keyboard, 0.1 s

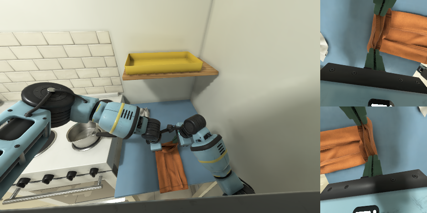R 84 544 341, -30 93 20, -14 -25 96, 2. L -11 545 319, 12 96 25, 14 24 -96, 3. Base. Head -3 40. Camera 1448, 0 64 76, 100 0 0

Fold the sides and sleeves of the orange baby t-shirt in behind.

R> d1 s9 i1 x2 L> d1 s9 i1 x3
